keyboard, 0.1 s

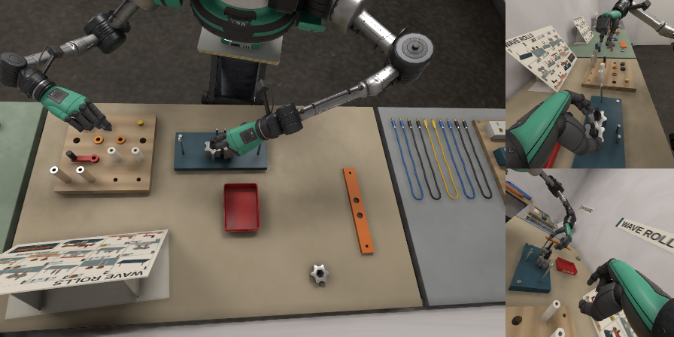R -336 706 417, 45 86 -23, 77 -51 -39, 19, tips 15 23 124, 15 71 126, 6 43 74, -10 40 66, -22 39 60. L 1 771 441, -27 86 42, 84 0 55, 52, tips 15 -13 124, 23 -80 126, 7 -80 125, -10 -40 62, -22 -40 57. Base. Camera 924, 9 91 40, 100 -9 0

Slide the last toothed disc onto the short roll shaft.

R> x1 L> ring 0 0 1
